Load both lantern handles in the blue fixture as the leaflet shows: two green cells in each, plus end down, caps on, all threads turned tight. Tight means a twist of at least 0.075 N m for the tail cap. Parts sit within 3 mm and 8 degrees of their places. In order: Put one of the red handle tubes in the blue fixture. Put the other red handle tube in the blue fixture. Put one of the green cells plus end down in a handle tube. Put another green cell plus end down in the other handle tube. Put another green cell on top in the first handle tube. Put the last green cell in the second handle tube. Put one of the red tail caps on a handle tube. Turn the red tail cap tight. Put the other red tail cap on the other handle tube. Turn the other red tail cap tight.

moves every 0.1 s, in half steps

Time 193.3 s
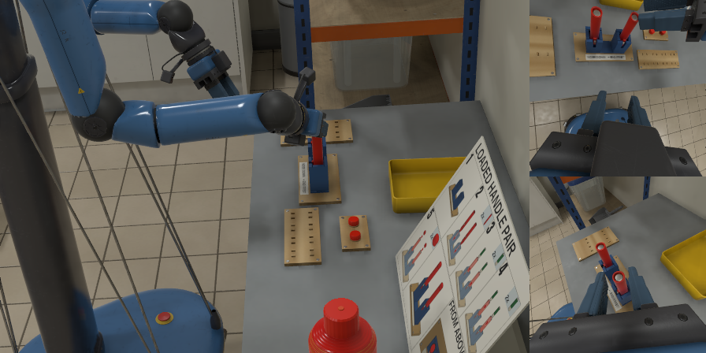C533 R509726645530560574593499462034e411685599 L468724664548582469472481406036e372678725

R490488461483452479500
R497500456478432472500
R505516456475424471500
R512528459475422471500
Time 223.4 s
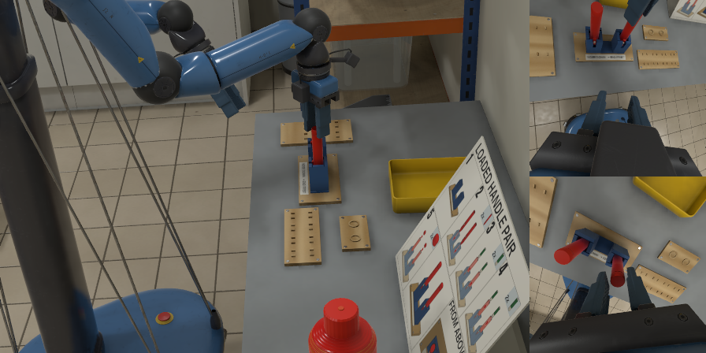C533 R510730647500600500563500423030e437676615 L468724664548582469472481406036e372678725

R500500500500424500500
R500500500500404500500
R500500500500394500500
R500500500500392500500
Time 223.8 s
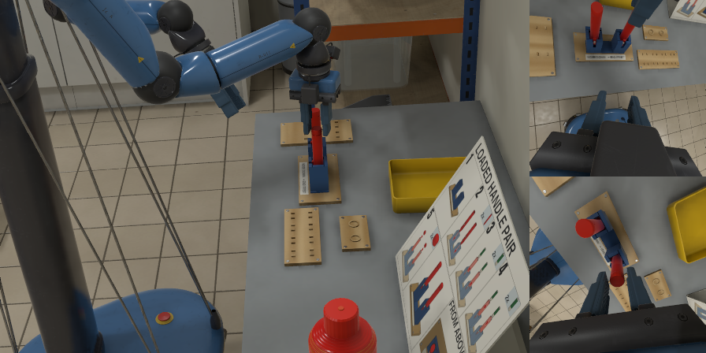C533 R510730647500600500598500480030e437676615 L468724664548582469472481406036e372678725

R500500500500392500500
R498500500500392500500
R498500500500390500500
R500500500500390502500
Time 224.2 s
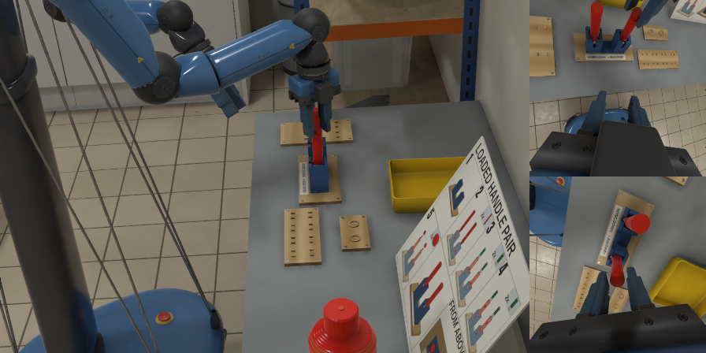C533 R510730648500600500580500559030e437676615 L468724664548582469472481406036e372678725

R500498500500392502500
R500498500500392500500
R500500500500392500500
R500500500500392500500
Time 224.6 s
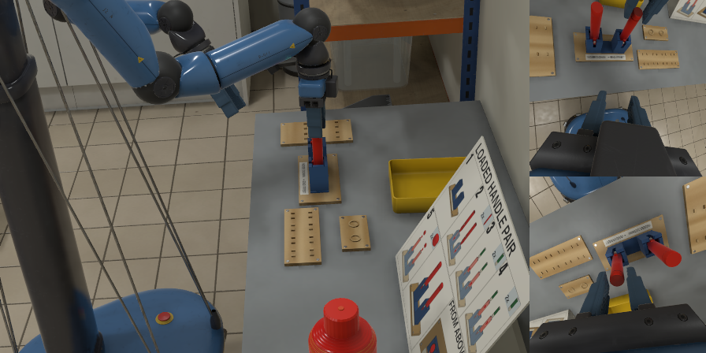C533 R510730648500600500510500599030e437676615 L468724664548582469472481406036e372678725

R500500500500392500500
R500500498500390500500
R500500498500390500500
R500498500500392500500
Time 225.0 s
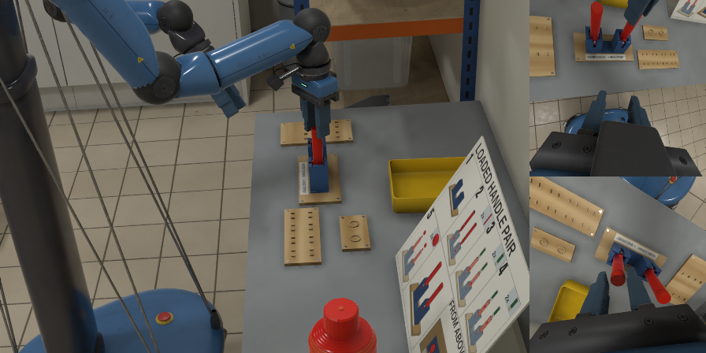C533 R510730647500600500433500574030e437676615 L468724664548582469472481406036e372678725

R500498500500392500500
R500500500500392500500
R500500500500392500500
R500500500500390500500
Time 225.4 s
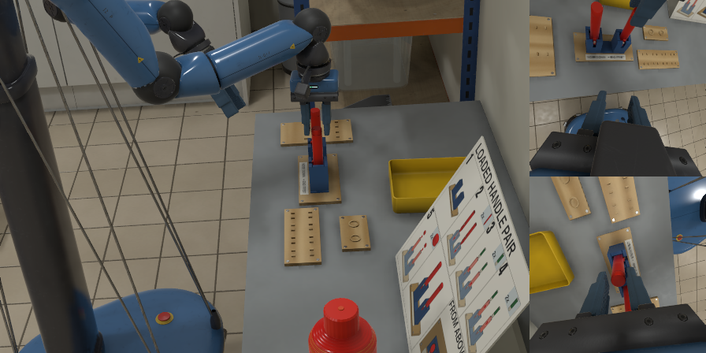C533 R510730647500600500400500501030e437676615 L468724664548582469472481406036e372678725

R498500500500390500500
R498500500500392500500
R500498500500392500500
R500498500500390500500
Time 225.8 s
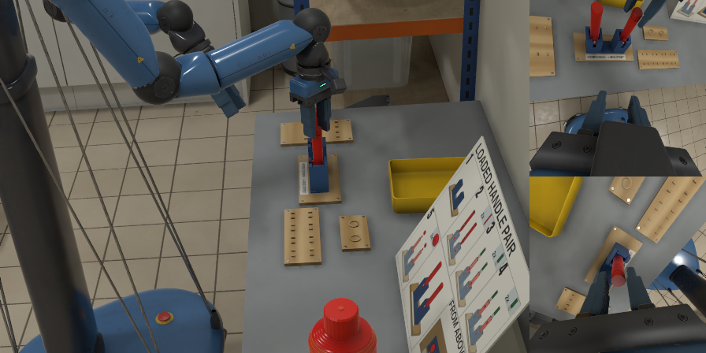C533 R510730647500600500432500426030e437676615 L468724664548582469472481406036e372678725

R500500500500398500500
R500500500500412500500
R500500500500440500500
R500500500500474500500
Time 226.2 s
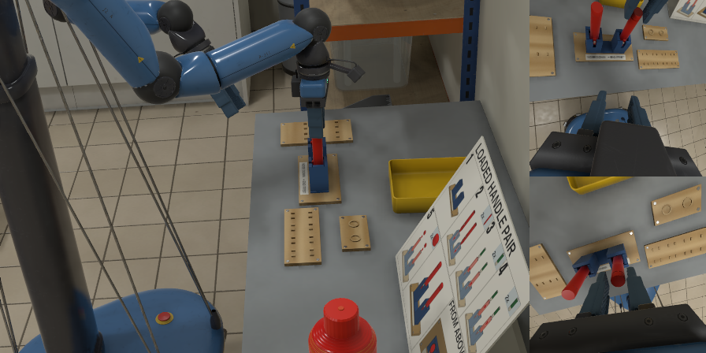C533 R510730647500600500490500400030e437676615 L468724664548582469472481406036e372678725

hold
hold
R500498500500500500470
hold
hold
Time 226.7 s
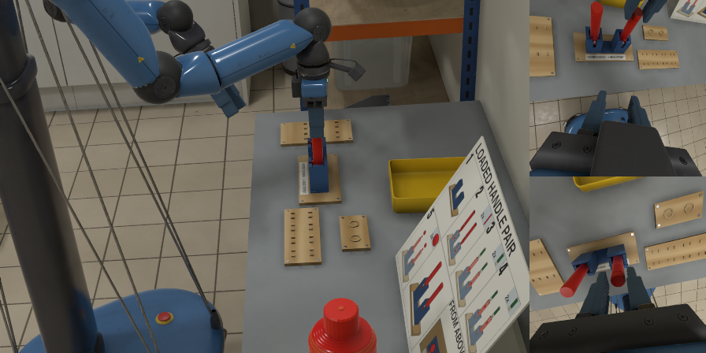C533 R510730647500600500493500400027e437676615 L468724664548582469472481406036e372678725

hold
hold
hold
R500500500500502500500
R500502500500516500500
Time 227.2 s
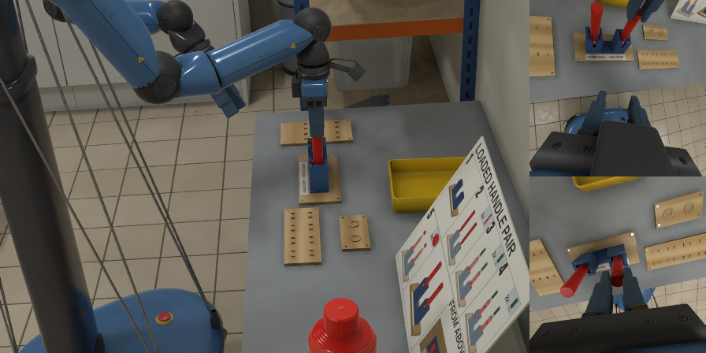C533 R510730647500600500493500400020e437676615 L468724664548582469472481406036e372678725

R500502500500532500500
R500502500500544500500
R500502500500556500500
R500502500500578500500
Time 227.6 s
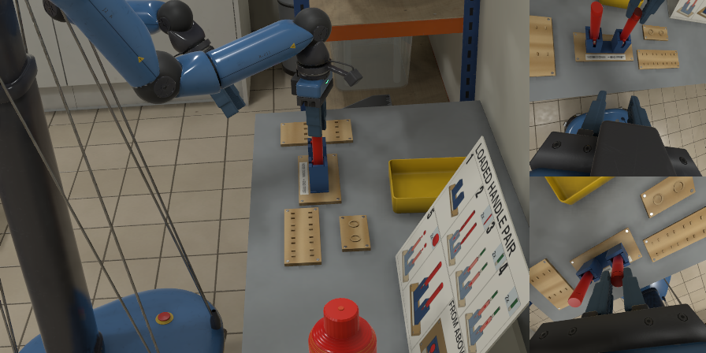C533 R510730647500600500461499408020e437676615 L468724664548582469472481406036e372678725

R500502500500600500500
R500502500500608498500
R500502500500610498500
R500502500500610500500
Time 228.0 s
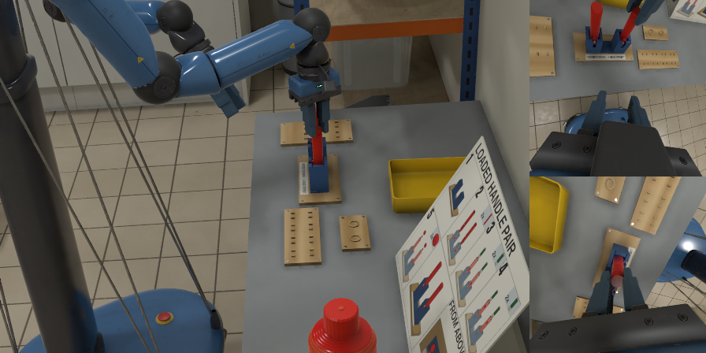C533 R510730647500600499407500463020e437676615 L468724664548582469472481406036e372678725

R500502502500610500500
R500502502500608500500
R500502500502608500500
R500500500502610498500
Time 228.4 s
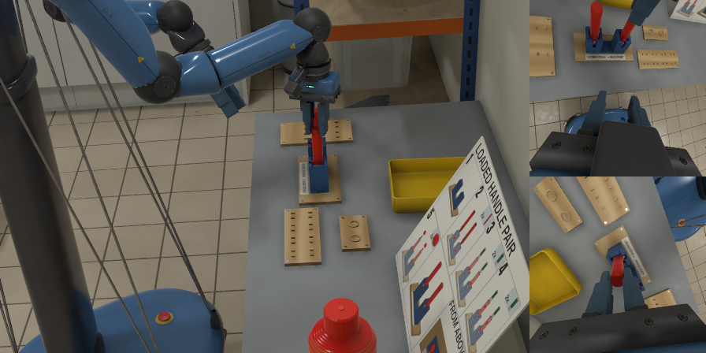C533 R510730647499600500410500544020e437676615 L468724664548582469472481406036e372678725

R500500502500608498500
R502500502500608500500
R502500500502610500500
R502500500502610498500
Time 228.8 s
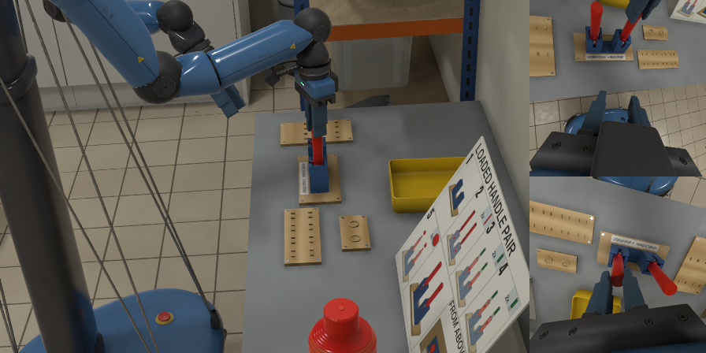C533 R510730647499600500462500593020e437676615 L468724664548582469472481406036e372678725

R502500502500608498500
R502500502500608498500
R502500500500610498500
R502500500500610498500
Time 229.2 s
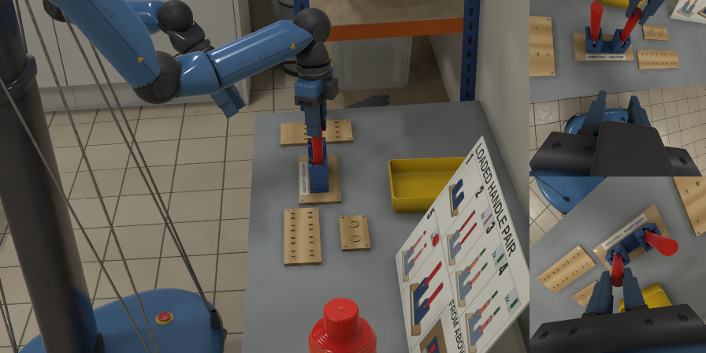C533 R510730647499600500552501585020e437676615 L468724664548582469472481406036e372678725

R500500500500610498500
R500500502500610500500
R500500502502612500500
R500500500502612498500
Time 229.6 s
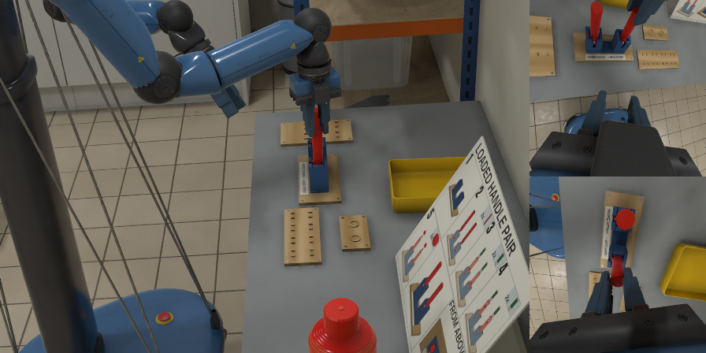C533 R510730647500600500598500520020e437676615 L468724664548582469472481406036e372678725

R500500500500612500500
R500500500500612500500
R500500500500608500500
R500500500500590500500
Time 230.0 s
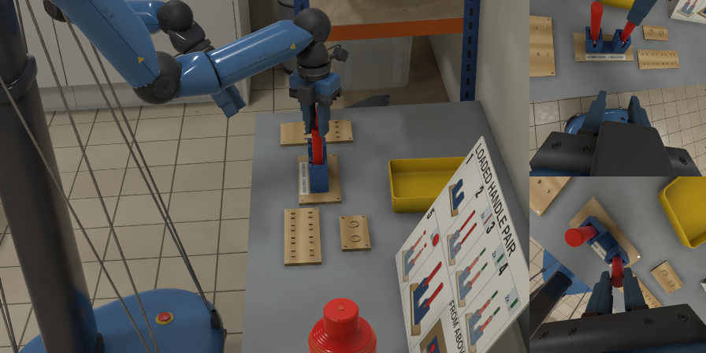C533 R510730648500600500581500441020e437676615 L468724664548582469472481406036e372678725

R498500498500562500500
R498500500500510500500
R498500500500468500500
R500500500500470500500
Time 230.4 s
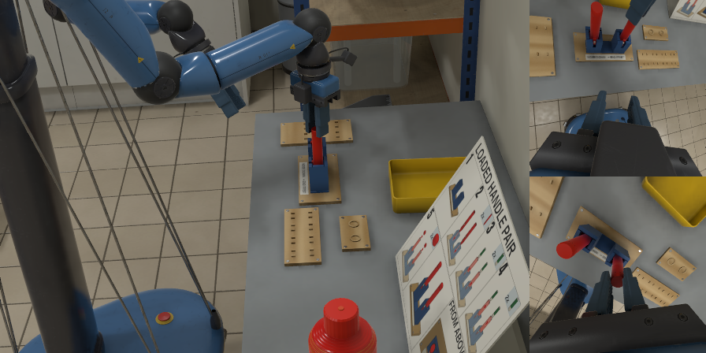C533 R510730647500600500570500428020e437676615 L468724664548582469472481406036e372678725

hold
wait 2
R500500500500500500514
hold
hold
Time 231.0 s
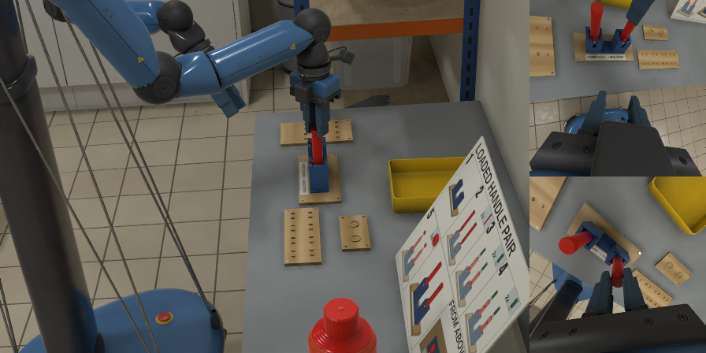C533 R510730647500600500576501435020e437676615 L468724664548582469472481406036e372678725

hold
hold
hold
R500492500
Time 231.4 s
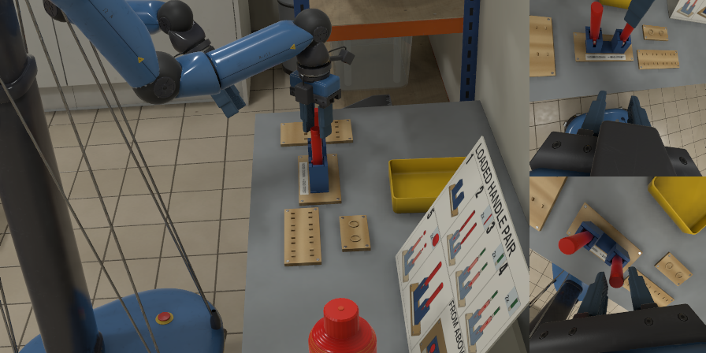C533 R510730647500600500576500435034e437676615 L468724664548582469472481406036e372678725

R500478500500500498500
R493466495504500489500
R479454488512500471500
R465450479519500457500
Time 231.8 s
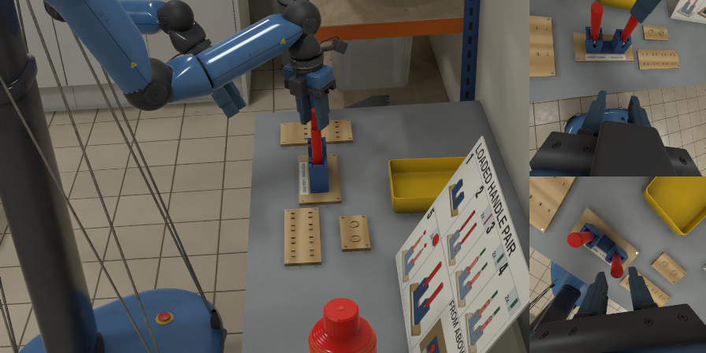C533 R508723646510599504576495435034e430680612 L468724664548582469472481406036e372678725

R451454470522500450500
R446464467522500450500
R453472471517500457500
R465480479514500468500
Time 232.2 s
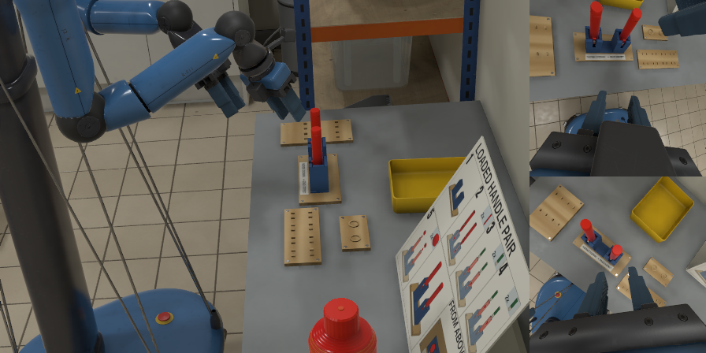C533 R497715640544588518571478433034e401685599 L468724664548582469472481406036e372678725

R479488488508500480500
R490494494504500489500
R497498497
hold
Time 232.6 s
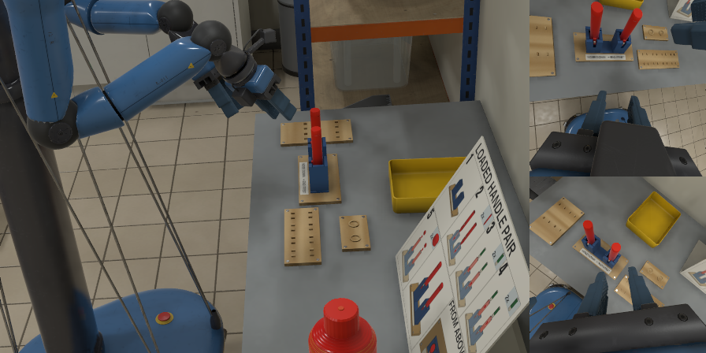C533 R494713638553582522569474432034e392685595 L468724664548582469472481406036e372678725

hold
hold
hold
hold
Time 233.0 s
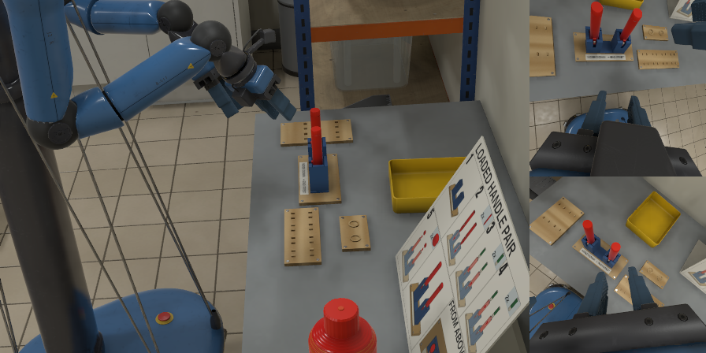C533 R494713638553582522569474432034e392685595 L468724664548582469472481406036e372678725

hold
hold
hold
hold
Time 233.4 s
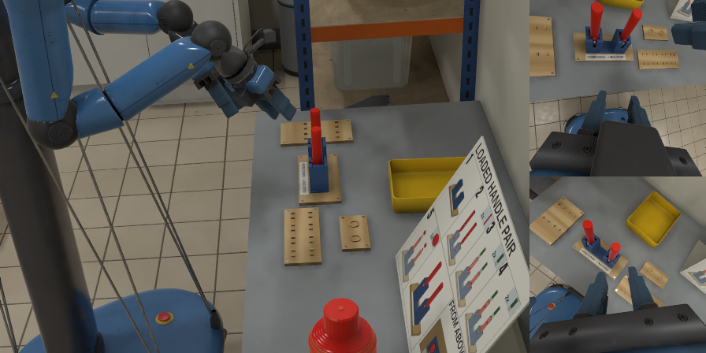C533 R494713638553582522569474432034e392685595 L468724664548582469472481406036e372678725

done
